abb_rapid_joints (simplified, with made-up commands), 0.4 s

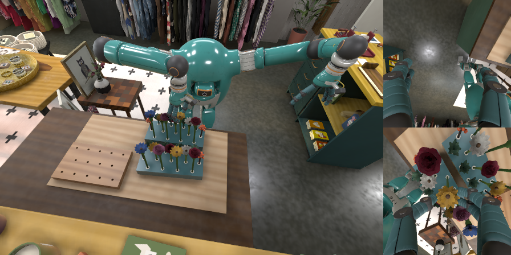R joints 140 72 -92 111 -57 90 -74, 415 -156 251, 2 2 -100, 76 -65 0, 35, tips 0 -26 145, 12 26 146, -12 26 146. L joints 136 94 -84 91 -66 115 -60, 425 395 324, 0 0 -100, 0 -100 0, 126, tips 0 75 145, 12 -74 147, -12 -74 147. Torso joints 433. Base. Camera 924 -177 823, -61 9 -79, 9 100 5
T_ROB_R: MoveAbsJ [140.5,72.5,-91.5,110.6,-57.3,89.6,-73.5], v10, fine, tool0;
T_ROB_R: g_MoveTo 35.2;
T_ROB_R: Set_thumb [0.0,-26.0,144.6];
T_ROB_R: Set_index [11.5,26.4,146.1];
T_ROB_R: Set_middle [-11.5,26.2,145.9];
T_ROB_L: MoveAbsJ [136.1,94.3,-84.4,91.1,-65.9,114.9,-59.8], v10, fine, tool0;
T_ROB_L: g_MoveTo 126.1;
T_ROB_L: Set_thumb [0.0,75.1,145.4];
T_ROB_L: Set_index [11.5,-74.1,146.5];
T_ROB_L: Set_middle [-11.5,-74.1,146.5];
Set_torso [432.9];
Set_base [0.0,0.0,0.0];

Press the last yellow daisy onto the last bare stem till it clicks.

T_ROB_R: MoveAbsJ [139.1,70.9,-93.1,111.3,-59.1,88.0,-72.8], v60, fine, tool0;
T_ROB_R: g_MoveTo 40.5;
T_ROB_R: Set_thumb [0.0,-29.2,145.1];
T_ROB_R: Set_index [11.5,29.9,146.4];
T_ROB_R: Set_middle [-11.5,29.6,146.2];
T_ROB_L: MoveAbsJ [136.1,94.3,-84.4,91.2,-65.9,114.9,-59.8], v10, fine, tool0;
Set_base [0.0,-0.1,0.0];
